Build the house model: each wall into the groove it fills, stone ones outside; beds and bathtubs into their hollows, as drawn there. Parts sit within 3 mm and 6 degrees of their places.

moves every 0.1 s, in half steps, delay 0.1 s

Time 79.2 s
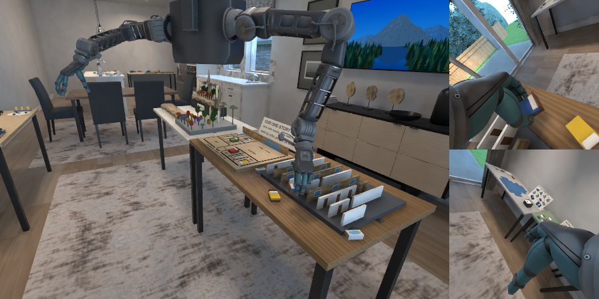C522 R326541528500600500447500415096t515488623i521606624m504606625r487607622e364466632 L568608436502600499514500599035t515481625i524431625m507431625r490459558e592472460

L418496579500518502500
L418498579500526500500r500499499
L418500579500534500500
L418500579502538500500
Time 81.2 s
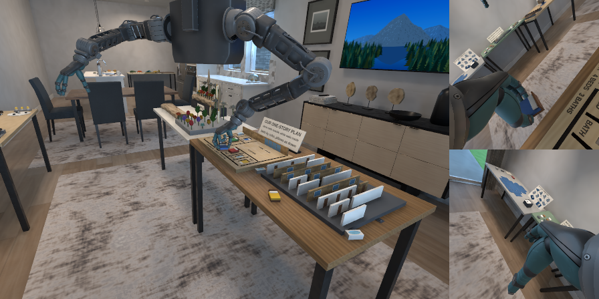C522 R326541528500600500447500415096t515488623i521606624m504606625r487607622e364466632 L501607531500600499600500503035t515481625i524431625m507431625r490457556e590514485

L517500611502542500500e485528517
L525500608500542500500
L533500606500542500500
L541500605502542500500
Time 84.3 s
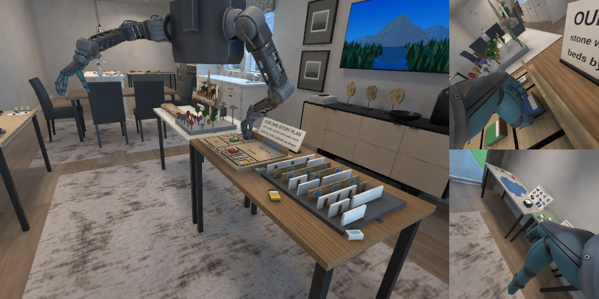C522 R326541528500600500447500415096t515488623i521606624m504606625r487607622e364466632 L544626628499600500541500409035t515481625i524431625m507431625r490457556e568536527

L502512500
L502510500
hold
hold
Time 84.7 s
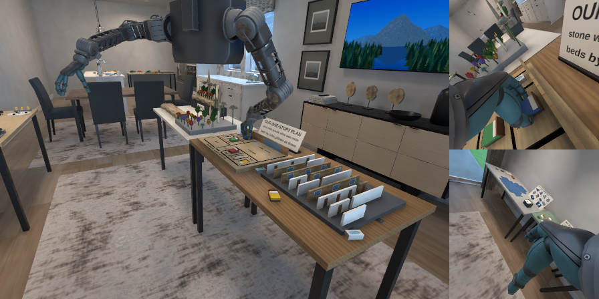C522 R326541528500600500447500415096t515488623i521606624m504606625r487607622e364466632 L544628628499600500540500408035t515481625i524431625m507431625r490457556e567536528

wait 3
Lt501492499i500503500m499504499
Lt501500500i500501500m500501500
Lt500502500i500498500m500498500
L498502498t500504500i500496500m501496500
Lt500509500i500487500m500487500r500501503
Lt500519500i500478500m500477500r500501505
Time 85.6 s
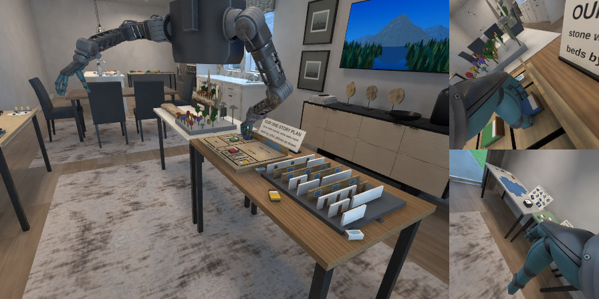C522 R326541528500600500447500415096t515488623i521606624m504606625r487607622e364466632 L543628628499600500540500408042t515485625i524428626m507428625r490457556e566536528

Lt500514500i500482500m500481500r500501505
Lt500507499r500501506
Lm500497500r500501505
Lr500501504
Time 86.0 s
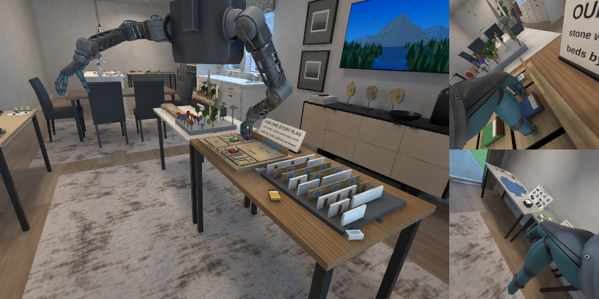C522 R326541528500600500447500415096t515488623i521606624m504606625r487607622e364466632 L543628628499600500540500408077t515499625i524408626m507408625r490459562e566536528

hold
L500498500r500500501
L500488500r500500501
L500470500
L502446496
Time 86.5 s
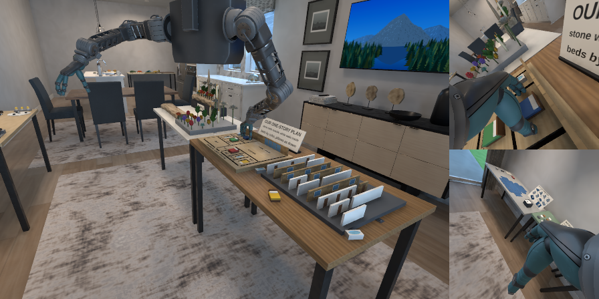C522 R326541528500600500447500415096t515488623i521606624m504606625r487607622e364466632 L543627628499600500540500408076t515499624i524408626m507407625r490460565e567536527

L501422488e529490463
L501418466
L501434436500496500500
L504460409498484500500
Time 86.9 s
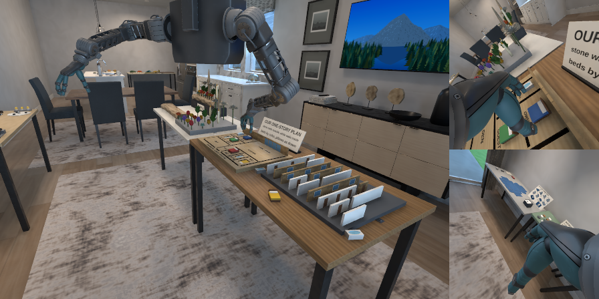C522 R326541528500600500447500415096t515488623i521606624m504606625r487607622e364466632 L544611624499600501540501408076t515499624i524408626m507407626r490460566e575533516

L505484395498470500500
L505498389498462502500
L504502387500456502500e547446434
L505502389500452500500
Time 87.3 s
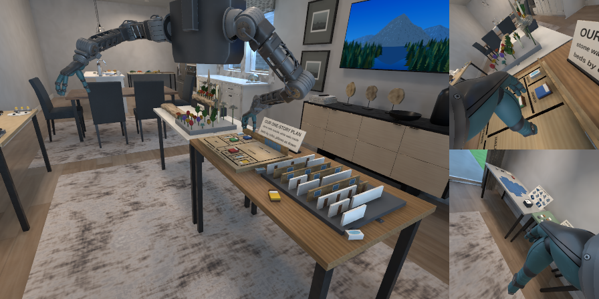C522 R326541528500600500447500415096t515488623i521606624m504606625r487607622e364466632 L545607602500600500559500420076t515499624i524408626m507407626r490460566e587522501

L505502389498452500500
L505502391498452502500
L505502391500452502500
L505500391500452500500
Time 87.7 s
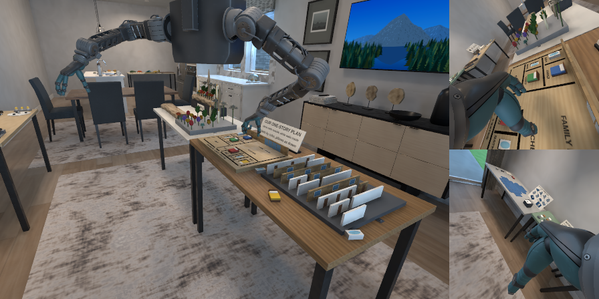C522 R326541528500600500447500415096t515488623i521606624m504606625r487607622e364466632 L546607582500600500581500442076t515499624i524408626m507407626r490460566e592513493

L505500391500452500500
L505502393500452500500
L505502391500452500500
L505500391498452500500
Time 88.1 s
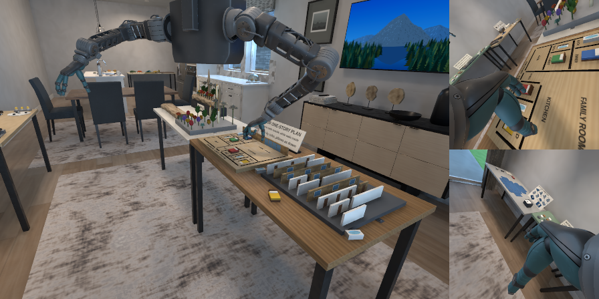C522 R326541528500600500447500415096t515488623i521606624m504606625r487607622e364466632 L547608556501600501597500477076t515499624i524408626m507407626r490460566e595501481

L505498393498452500500
L505500393500454500500
L505502391500456500500
L503512393500466500500
